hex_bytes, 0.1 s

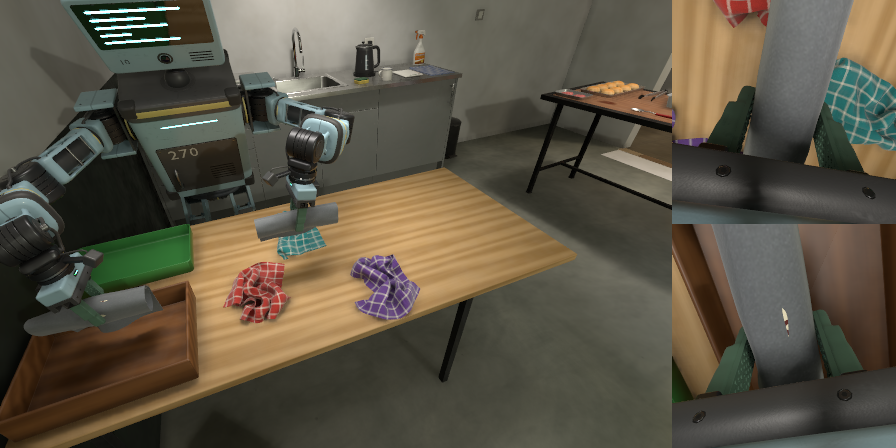R -530 539 453, 19 98 6, 34 -1 -94, 49. L -123 490 693, -20 98 -6, -35 -1 94, 49. Base. Camera 681, -2 59 81, 100 4 0

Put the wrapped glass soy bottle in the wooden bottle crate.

7F680882F800800800A46800800800800800800A4A800800800
